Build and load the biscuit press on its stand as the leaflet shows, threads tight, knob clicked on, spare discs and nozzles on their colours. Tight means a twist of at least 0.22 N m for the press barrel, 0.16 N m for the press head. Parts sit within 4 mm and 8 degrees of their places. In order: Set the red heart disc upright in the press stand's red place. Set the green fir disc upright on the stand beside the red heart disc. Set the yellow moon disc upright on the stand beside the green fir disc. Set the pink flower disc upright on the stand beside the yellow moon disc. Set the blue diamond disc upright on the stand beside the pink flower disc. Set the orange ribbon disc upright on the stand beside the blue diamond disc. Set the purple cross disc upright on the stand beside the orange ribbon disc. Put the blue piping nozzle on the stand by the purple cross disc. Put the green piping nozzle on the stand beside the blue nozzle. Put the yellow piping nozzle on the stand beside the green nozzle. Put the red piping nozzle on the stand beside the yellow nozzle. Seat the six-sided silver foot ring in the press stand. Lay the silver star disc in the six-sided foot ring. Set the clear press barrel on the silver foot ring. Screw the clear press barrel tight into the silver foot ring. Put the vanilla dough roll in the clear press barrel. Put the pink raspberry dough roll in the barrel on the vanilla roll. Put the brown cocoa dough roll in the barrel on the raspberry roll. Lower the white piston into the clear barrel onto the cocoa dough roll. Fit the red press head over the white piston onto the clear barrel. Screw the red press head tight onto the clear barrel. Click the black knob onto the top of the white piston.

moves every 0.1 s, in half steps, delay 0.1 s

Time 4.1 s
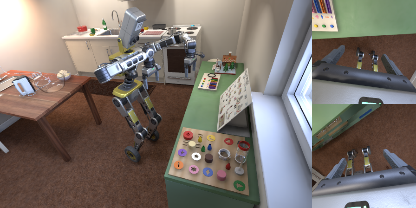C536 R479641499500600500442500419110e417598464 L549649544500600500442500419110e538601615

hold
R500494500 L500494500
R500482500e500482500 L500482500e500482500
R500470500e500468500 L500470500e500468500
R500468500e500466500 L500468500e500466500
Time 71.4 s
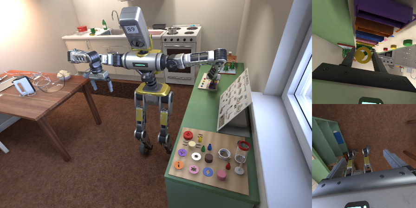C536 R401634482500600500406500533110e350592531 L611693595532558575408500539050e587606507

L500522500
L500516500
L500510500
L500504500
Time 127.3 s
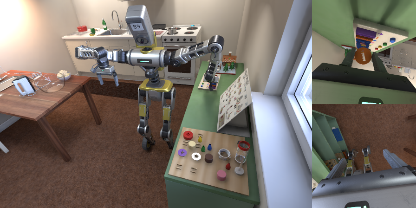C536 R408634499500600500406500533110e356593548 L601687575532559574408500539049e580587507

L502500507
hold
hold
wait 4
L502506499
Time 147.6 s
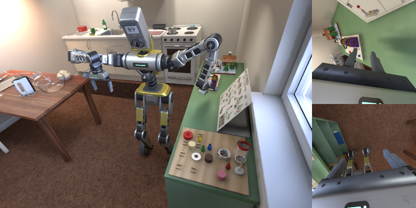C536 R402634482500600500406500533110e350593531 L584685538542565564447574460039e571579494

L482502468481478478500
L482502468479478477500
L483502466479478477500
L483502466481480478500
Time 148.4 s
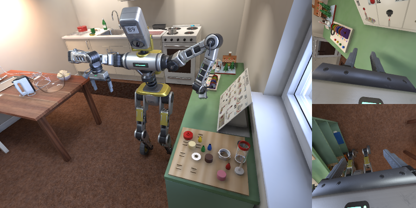C536 R402634482500600500406500533110e350593531 L577686524544568558491568427039e573579497

L482502468480478482500
L485502466478476481500
L483502466478476481500
L483504466478476481500
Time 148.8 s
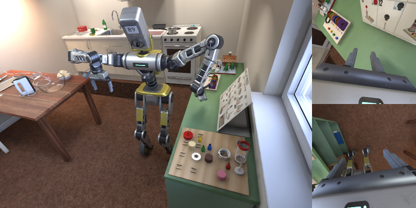C536 R402634482500600500406500533110e350593531 L573686516544571555513556418039e574580497

L483504466478474481500
L482502468478474483500
L482502468480476484500
L482502468480476484500
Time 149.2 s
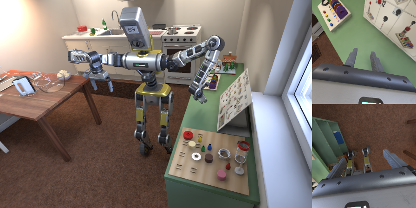C536 R402634482500600500406500533110e350593531 L569687509544574552536538415039e576583497

L483502466479474486500
L483502466477474485500
L482502468478474483500
L482502468479474486500
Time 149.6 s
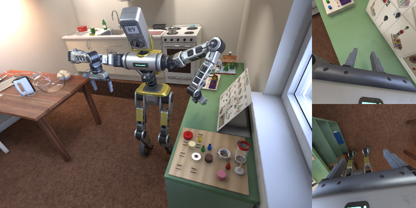C536 R402634482500600500406500533110e350593531 L566687502543577548556520419039e578586497

L483502466479474488500
L481502465479472488500
L482502468479472488500
L482504468478472489500
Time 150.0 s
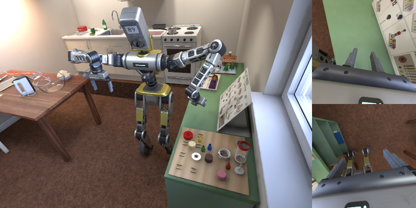C536 R402634482500600500406500533110e350593531 L562687495542579544572501431039e579590496

L483502466478472489500
L481502465478472489500
L481502465479472488500
L482502468480472490500
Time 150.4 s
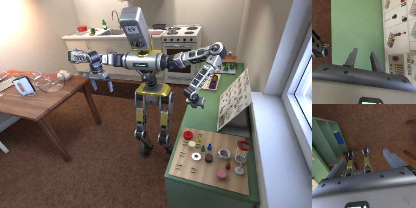C536 R402634482500600500406500533110e350593531 L558688487540583539584484449039e580594496

L482502468479470492500
L483504466479470492500
L481504465481470494500
L481502465481470494500
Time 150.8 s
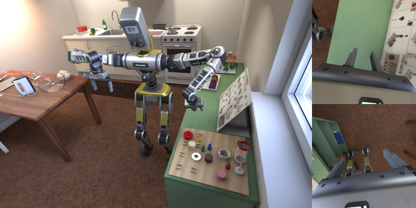C536 R402634482500600500406500533110e350593531 L554688481538586536591473469039e582600495

L480502467481470494500
L480502467480468496500
L481502465480468496500
L481502465480470496500
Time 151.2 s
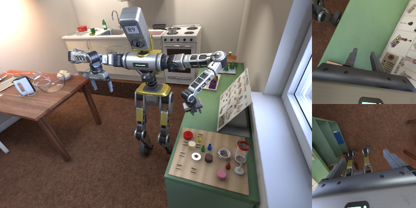C536 R402634482500600500406500533110e350593531 L549689473533589531594466499039e583606494

L480504467480470496500
L480502467482468497500
L481502465484466499500
L481502465483466501500
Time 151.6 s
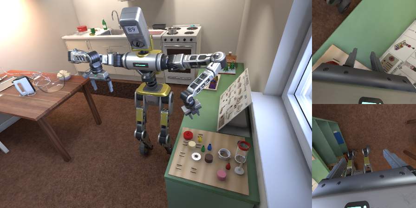C536 R402634482500600500406500533110e350593531 L545689466529592525590465525039e581605490

L480502467483468501500
L481502465483468501500
L481502463483466501500
L487500459485466502500
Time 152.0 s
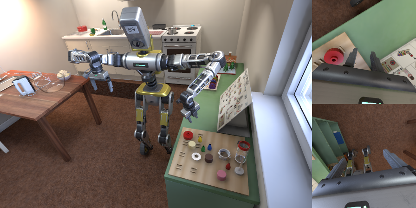C536 R402634482500600500406500533110e350593531 L542690459524595520582469548039e578603487

L496500455485468502500
L500500471491480504500
L501500490
hold
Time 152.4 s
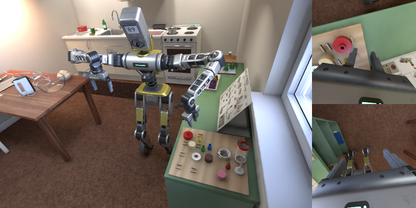C536 R402634482500600500406500533110e350593531 L540690450518597515568477570039e577602485

hold
L513500470496486501500
L526500439491472504500
L535500423488466507500
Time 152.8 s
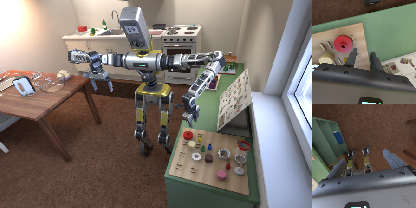C536 R402634482500600500406500533110e350593531 L541690448516598514565479573039e577602485

L537500421488466507500
L537500421488466507500
L537498421488466507500
L537498421488466507500
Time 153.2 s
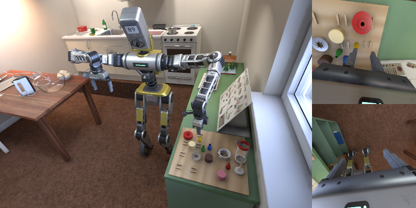C536 R402634482500600500406500533110e350593531 L548690431508599509545489589039e575602482

L535498423490466507500
L529500436491472508500
L523500450492478506500
L515500471493488502500
